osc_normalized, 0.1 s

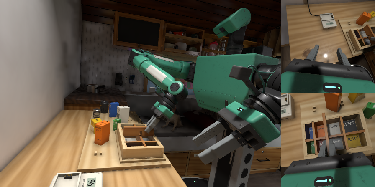R 527 6 854, 55 -12 -83, -21 -98 0, 8. L 573 327 947, 57 -41 -71, -58 -82 1, 60. Camera 833 534 1096, -43 -89 -15, -90 42 10

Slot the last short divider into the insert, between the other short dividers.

[0.002, -0.001, -0.011, 0.001, -0.003, 0.004, 0.99, 0.000, 0.000, 0.000, 0.000, 0.000, 0.000, -0.09]
